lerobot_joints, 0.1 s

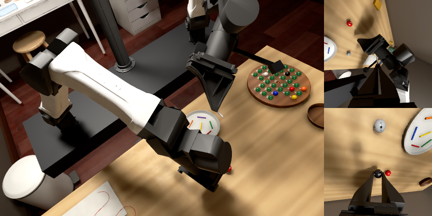R joints 25 36 86 36 81 16, 465 -66 855, 27 30 -92, -22 95 24, 22. L joints 31 5 106 21 57 -86, 435 12 1029, 26 -79 -56, 63 -30 72, 3. Camera 629 -208 1429, -55 26 -79, 60 78 -17
{"right_j1.pos": 25.3, "right_j2.pos": 36.3, "right_j3.pos": 85.9, "right_j4.pos": 35.9, "right_j5.pos": 81.2, "right_j6.pos": 16.4, "right_grip.pos": 29, "left_j1.pos": 30.7, "left_j2.pos": 4.6, "left_j3.pos": 106.4, "left_j4.pos": 20.6, "left_j5.pos": 57.0, "left_j6.pos": -85.8, "left_grip.pos": 4}

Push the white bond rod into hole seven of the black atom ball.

{"right_j1.pos": 22.8, "right_j2.pos": 31.1, "right_j3.pos": 88.1, "right_j4.pos": 32.2, "right_j5.pos": 69.5, "right_j6.pos": 24.6, "right_grip.pos": 16, "left_j1.pos": 32.9, "left_j2.pos": 3.7, "left_j3.pos": 110.7, "left_j4.pos": 17.0, "left_j5.pos": 58.0, "left_j6.pos": -84.5, "left_grip.pos": 0}
